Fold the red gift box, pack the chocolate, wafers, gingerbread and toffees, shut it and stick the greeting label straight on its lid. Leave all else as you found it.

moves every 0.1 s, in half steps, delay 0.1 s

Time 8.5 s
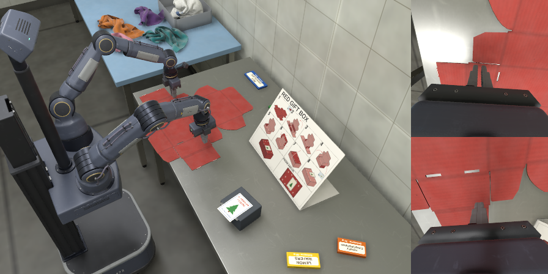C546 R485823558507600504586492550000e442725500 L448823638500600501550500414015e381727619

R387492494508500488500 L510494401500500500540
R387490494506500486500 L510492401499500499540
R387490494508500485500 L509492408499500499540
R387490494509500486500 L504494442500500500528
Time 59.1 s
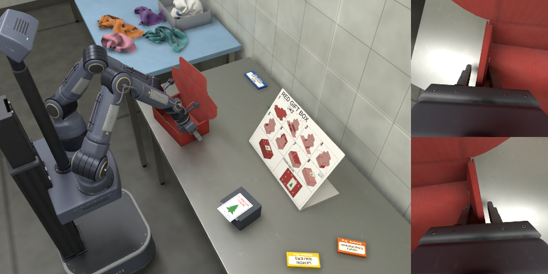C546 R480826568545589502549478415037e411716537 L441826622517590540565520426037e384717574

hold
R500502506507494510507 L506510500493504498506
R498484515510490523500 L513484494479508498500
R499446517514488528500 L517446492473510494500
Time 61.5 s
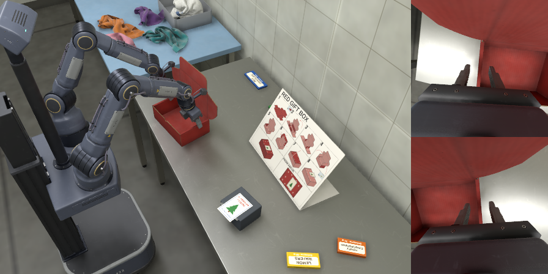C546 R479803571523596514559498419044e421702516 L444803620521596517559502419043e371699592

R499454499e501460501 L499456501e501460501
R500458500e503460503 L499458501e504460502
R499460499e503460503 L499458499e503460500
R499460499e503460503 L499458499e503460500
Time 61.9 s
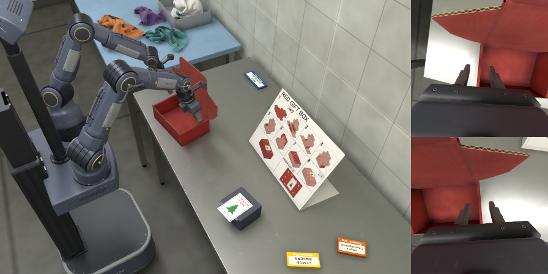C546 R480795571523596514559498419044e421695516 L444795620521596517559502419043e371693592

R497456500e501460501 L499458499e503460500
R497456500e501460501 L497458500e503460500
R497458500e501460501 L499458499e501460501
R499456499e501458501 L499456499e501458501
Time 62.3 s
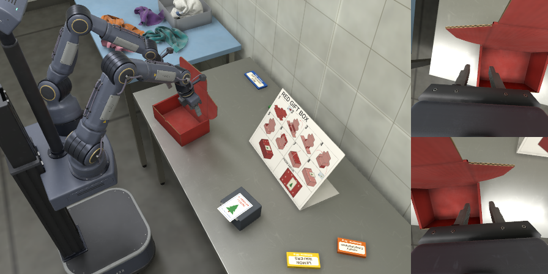C546 R480787571523596514559498419044e421686516 L444787620521596517559502419043e371684592

R499458499e503458503 L497458500e503458500
R499458499e503460503 L497458500e503458500
R497460500e503460503 L499460499e504460502
R497468500e505464506 L499468499e507464502
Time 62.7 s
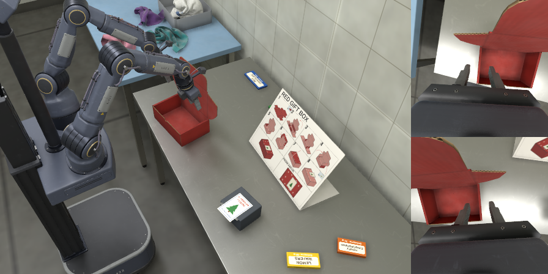C546 R480778571523596514559498419044e421677516 L444778620521596517559502419043e371675592

R499482499e505476506 L497480500e508476500
R499494499e503492503
hold
L499498499
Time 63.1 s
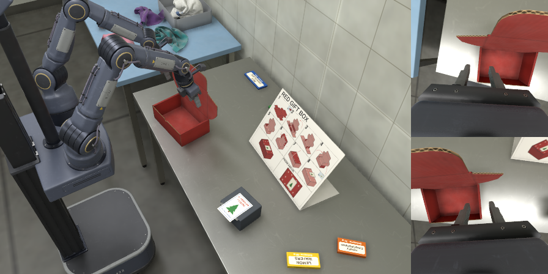C546 R480775571523596514559498419044e422672517 L444775620521596517559502419043e372669592

hold
hold
R503510459498506504505 L472512531499510501506
R510524418497514508509 L444524564500518503511
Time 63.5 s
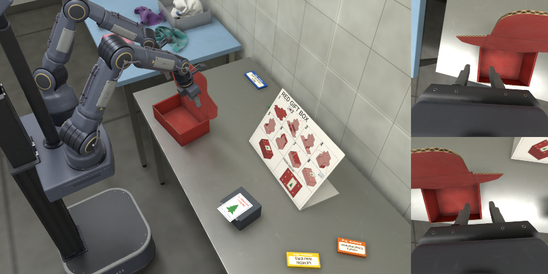C546 R480775568522597514557499418044e422672516 L442775622521596517557502418043e372669594

R512530400497516508500 L430530580501522504500
R510530401497516508514 L433530577501522504516
R511530396495516510500 L431532579500522506500
R511530399497516511505 L433530577500522506505
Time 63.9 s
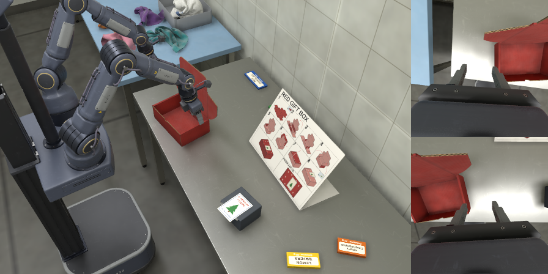C546 R482782547517598509547500412058e425672507 L428782639520597514543504410059e365670608

R512530403497516511500 L434528576500522503500
R510532401495516510505 L431530576500522503505
R509530403495514510500 L431530576501522504500
R511530399495516510504 L433530577500522506506
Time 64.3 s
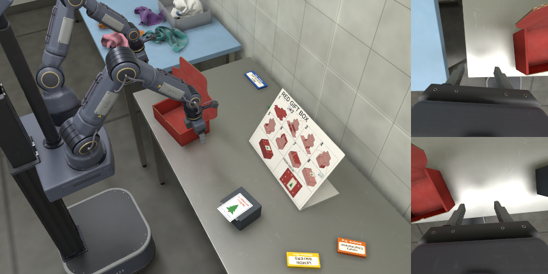C546 R485789526510599505537501407068e430674500 L414789655519598510528505404069e358673622

R512530400495516510500 L433530577500522506500
R512530403495516510505 L434530576501522504505
R512530400495516510500 L433532577501522504500
R510528404497514508500 L436530572501522504500
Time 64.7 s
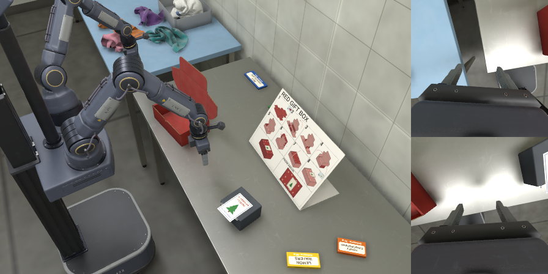C546 R487795508504600501527500404077e434677495 L403795670517598508513505401080e353678631

R504518439497508506500 L460518545500514503500
R501506477499504501500 L485504516
L499498501
hold
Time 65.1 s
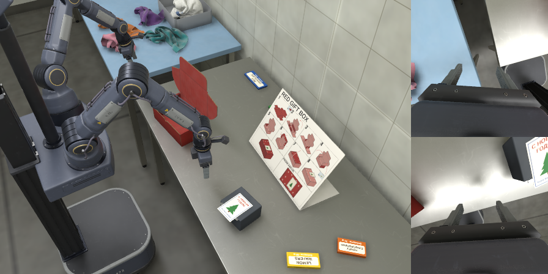C546 R488798498500600500522500402077e437680490 L396798678516598506505505400080e348682638

hold
hold
L500496497
R499498499
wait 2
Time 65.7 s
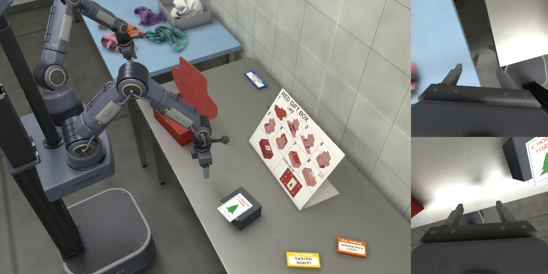C546 R488798498500600500522500402077e437680490 L396798678516598506505505400080e348682637

B502499499
B509497496
B519494491
B529490486
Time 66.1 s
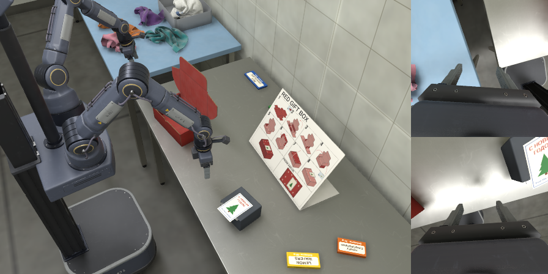C546 R491798497501600500521500402077e441680490 L401798678517598506504505400080e354682638

B539486482
B547483478
B553481475
B558479472
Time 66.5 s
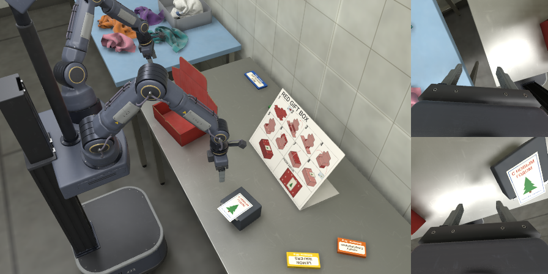C546 R509798491500600500514500401077e458680487 L431798677517598505498505400080e380682641

B563477470
B565476469
B566476469
B563478471
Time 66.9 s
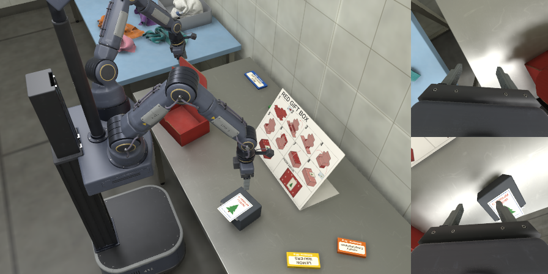C546 R534798480500600500505500400077e482680481 L473798673517599503489505401080e419682641

B560479472
B557479473
B550481476
B543485479
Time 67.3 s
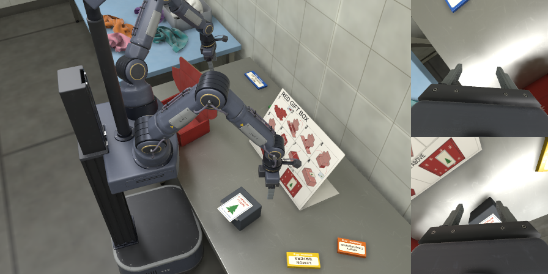C546 R555798469500600500498500400077e503680475 L508798667517599502481505402080e452682639

B534489484
B525492489
B514495493
L497498500
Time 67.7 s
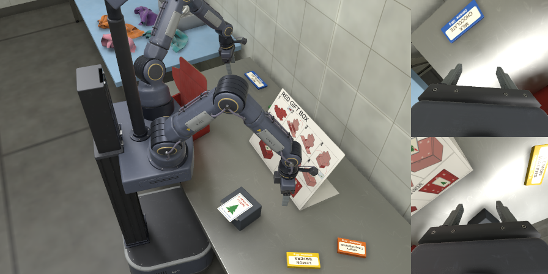C546 R563798464500600500494500400077e511679471 L524798663517599502478505403080e466682637

hold
hold
hold
hold
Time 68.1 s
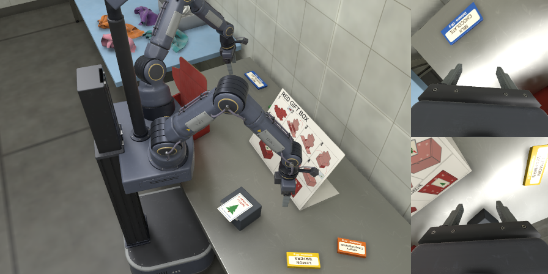C546 R563798464500600500494500400077e512680471 L524798663517598502478505403080e468682637

hold
hold
R508510458 L515506505501514501500
R520522417 L536516510503528506500
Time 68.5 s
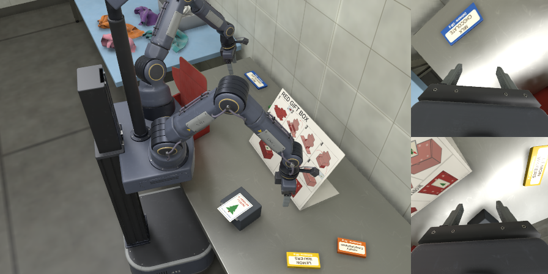C546 R564798463500600500494500400077e513680471 L525798663517599501476505403080e468682637

R523530398 L545520511501534507500
R523528398 L543520512503534506500
R523526398500502500500 L542518513503534506500
R523528398 L543518512503536506500
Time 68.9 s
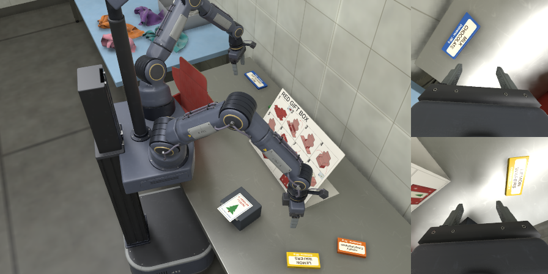C546 R569804442500600500494500400077e517688462 L534802665512599499454505412080e474690640

R523528398 L545520514503536506500
R523528398 L545520514503534506500
R522526402 L543518512503534506500
R520524409 L542518513503534506500
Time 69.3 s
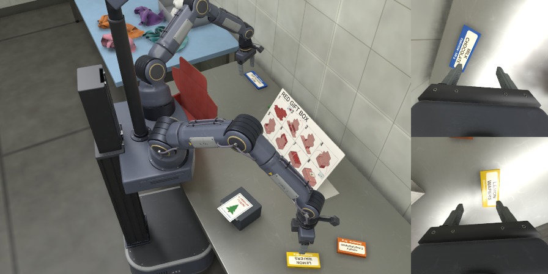C546 R574810421500600500493500400077e521700451 L544807668507600498432504427080e482700642

R513516440 L545520514504534504500
R504504480 L543520512504534504500
L542520513503534506500
L539518513503532506500
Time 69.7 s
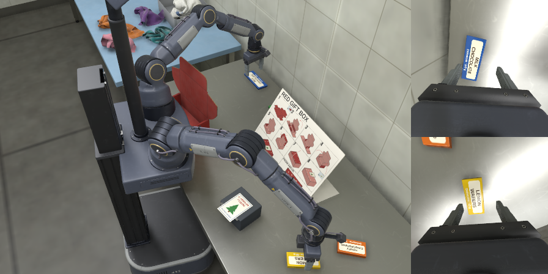C546 R576813410500600500493500400077e522710445 L555812671502600499414501449080e491715642

L524512508503520503500
hold
L499498501
hold
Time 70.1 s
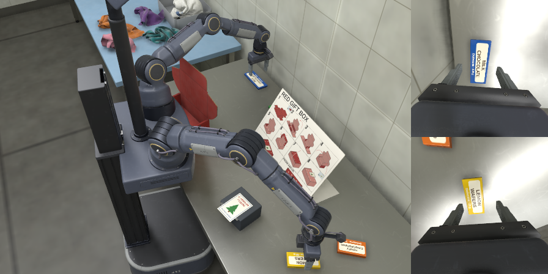C546 R576813410500600500493500400077e522709445 L558813672500600500410500457080e494720641

hold
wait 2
R499498501 L496498501
hold
L497500503
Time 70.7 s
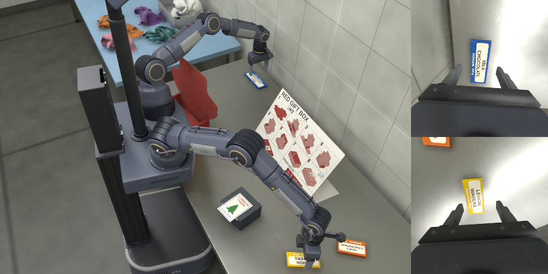C546 R576813410500600500493500400077e522709445 L558813672500600500410500457080e494720641

hold
hold
L497498500
R500516508 L493516507
R502548520 L486548521499498499500
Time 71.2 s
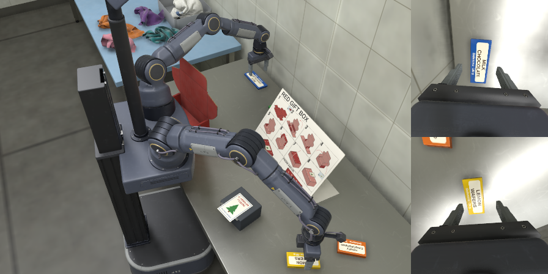C546 R576813410500600500493500400077e522709445 L558813672500600500410500457080e494720641

R503566524 L485566522497496500500
R502560514 L492560512
R497540503501500499495 L497542503501500499495
R496526498 L497526500
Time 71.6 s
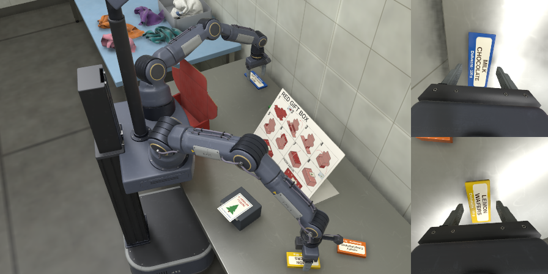C546 R577825414500600500493500400077e525716446 L556825676500600499410499455080e495730644

R497514500500500500500 L497512500
L497504500500500500494
R499498501500500500495
hold
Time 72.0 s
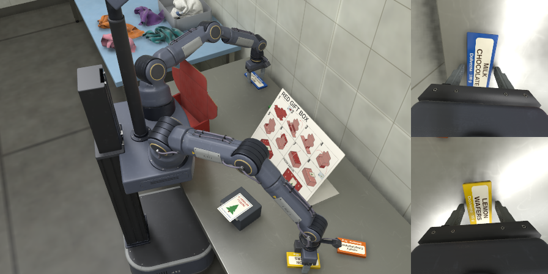C546 R577829414500600500493500400072e526719445 L556829676500600500410500456069e495732643

R497498500500500500495 L497500500500500500495
hold
R499498499500500500495 L497498500500500500495
hold
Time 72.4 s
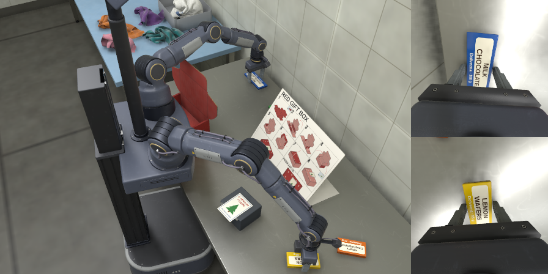C546 R577829414500600500493500400062e526719445 L556829676500600500410500456064e495732643

R497498500500500500495 L497498500500500500495
hold
R499498501500500500495 L497500500500500500495
hold
R499498501500500500495
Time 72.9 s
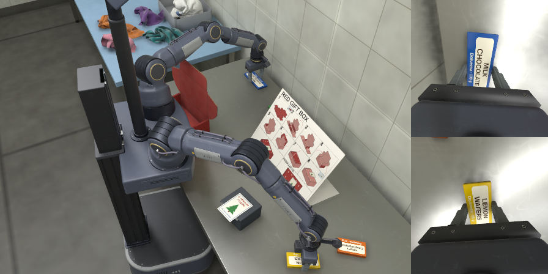C546 R577829414500600501493501400054e526720445 L556829676500600500410500456057e495732643

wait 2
R494454503500496500500 L496454498
R491408505499490499500 L492408494
R488384508499488499500 L489382491
R483392520500488500500 L487388485
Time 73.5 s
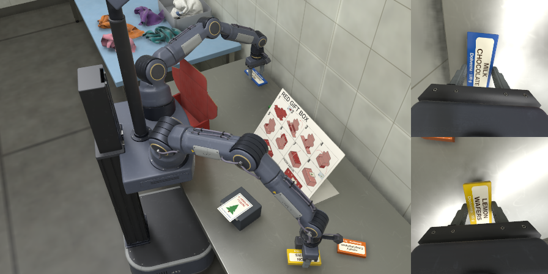C546 R577820414500600500496500400054e524712446 L556820675500600500410500456057e494724644

R477416546501488501500 L483396469
R471440572500488500500 L480404451
R466466593500490500500 L474416432
R464486600501490501500 L470428422
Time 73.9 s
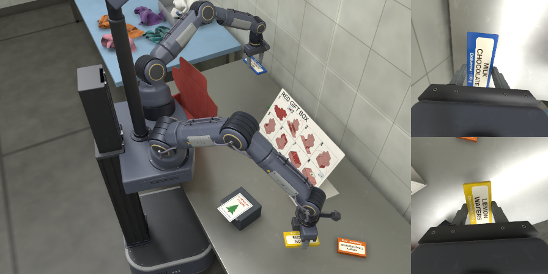C546 R571801426501600500506500400054e515691454 L552796667501600500410501456057e485700639

R464496606501488501500 L469432415
R462496602500488500500 L470436416
R462496604500488500500 L467434413499502501500
R464496603500488500500 L467434413
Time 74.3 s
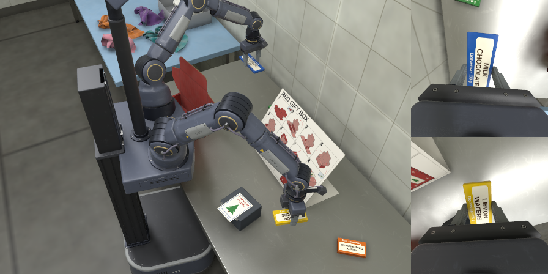C546 R565800445500600500513500401054e513684460 L546784652501600500410501456057e479687633

R464496603500488500500 L469434415
R462496604500488500500 L470432414
R462496604500490500500 L469432415
R462496604501490501500 L469434415
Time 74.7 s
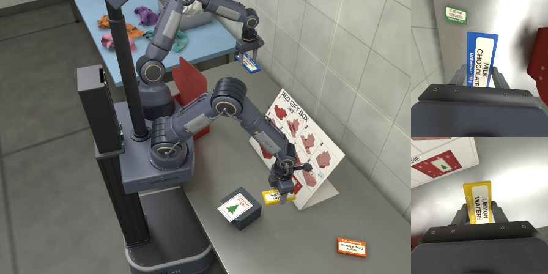C546 R557800470501600499523499403054e510677472 L539768632500600500410500456057e467673624

R462496604501488501500 L469434415
R462496604500488500500 L469434415
R462496604500488500500 L469432415500502500500
R462496604500488500500 L467432413
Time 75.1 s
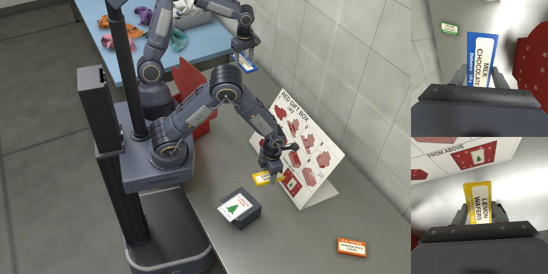C546 R551799489500600499530499405054e509675480 L533756616500600500410500456057e460668620

R462496604500488500500 L469432412
R464496603501488499500 L471440421
R462496604503488500500 L481462450
R466496596501490501500 L492486483
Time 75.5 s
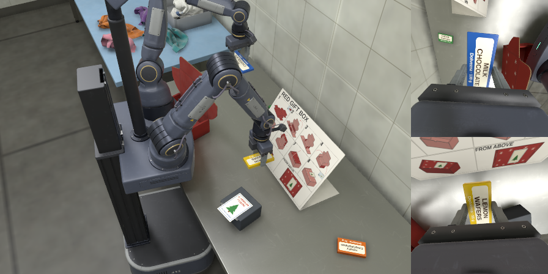C546 R542798514501600499539499408054e507673495 L526741597500600500410500457057e452663615

R479498563
R492498521500498500500
R497498500
hold
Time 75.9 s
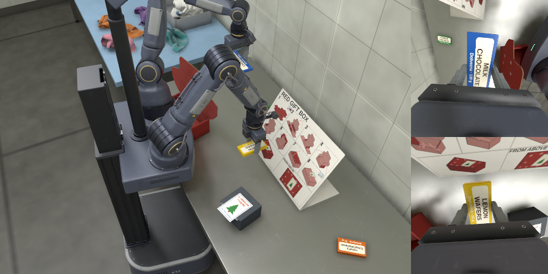C546 R539798525500600499542499409054e506673500 L526741596500600500410500457057e452663615

hold
hold
B497501501
B488503505
B476506510
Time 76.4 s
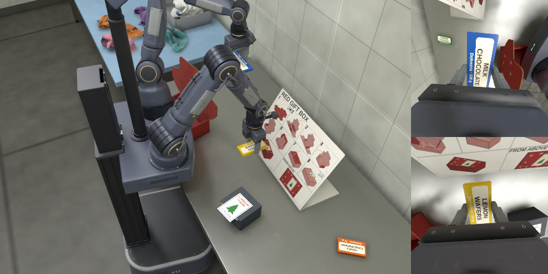C546 R539798525500600500542500409054e506673500 L526741596500600500410500457057e452663615

B463508515
B453511519
B444513523
B439514526
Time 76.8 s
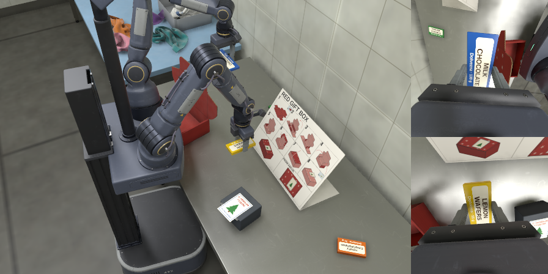C546 R524798529500600500546500411054e492672502 L509741600500600500412500453057e433663615

B438513526
B438513526
B443513524
B450512521
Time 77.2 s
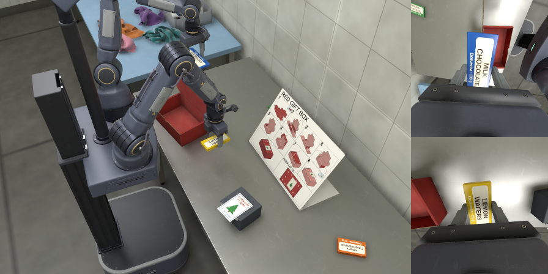C546 R497798535500600500553500415054e468673506 L476741605500600500415500447057e401663614

B460509516
B471506512
B484504507
hold
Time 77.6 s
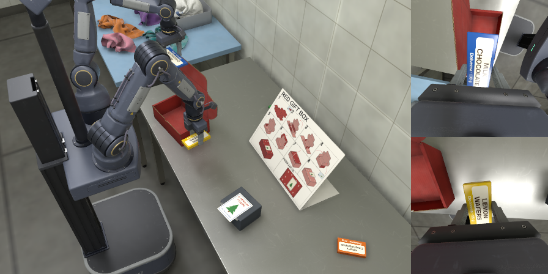C546 R479798538501600500557499418054e452673508 L455741606500600500418500443057e379663612

hold
hold
hold
hold
